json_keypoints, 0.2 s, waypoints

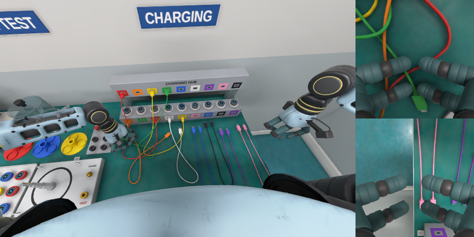R 269 -404 919, -20 0 -98, 0 100 0, 14, tips 19 -15 109, 19 15 109, -19 15 109, -19 -15 109. L 345 212 781, -18 -17 -97, -54 84 -5, 7, tips 19 11 109, 19 -12 109, -19 -11 109, -19 11 109. Base. Head -6 57. Camera 121 -8 1330, 54 -5 -84, -10 -100 0
{"right": {"points": [293.0, -404.0, 1036.8, 269.3, -421.1, 919.2, 269.2, -387.1, 919.1], "thumb": [18.6, -15.2, 109.1], "index": [18.6, 15.0, 109.2], "middle": [-18.6, 15.1, 109.2], "ring": [-18.6, -15.0, 109.2]}, "left": {"points": [367.0, 233.2, 897.0, 337.9, 223.5, 780.2, 352.5, 201.0, 781.5], "thumb": [18.6, 11.4, 108.8], "index": [18.6, -11.5, 108.8], "middle": [-18.6, -10.5, 109.1], "ring": [-18.6, 10.5, 109.1]}, "base": [0.0, 0.0, 0.000], "head": [-0.099, 1.001]}

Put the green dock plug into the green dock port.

{"right": {"points": [292.8, -404.1, 1036.8, 269.1, -421.3, 919.2, 269.0, -387.1, 919.2], "thumb": [18.6, -15.3, 109.1], "index": [18.6, 14.9, 109.4], "middle": [-18.6, 14.9, 109.4], "ring": [-18.6, -14.9, 109.4]}, "left": {"points": [366.8, 234.9, 899.5, 339.6, 221.3, 783.0, 350.6, 204.6, 784.1], "thumb": [18.6, 4.4, 103.8], "index": [18.6, -0.5, 100.8], "middle": [-18.6, 0.5, 101.1], "ring": [-18.6, -1.5, 101.1]}}
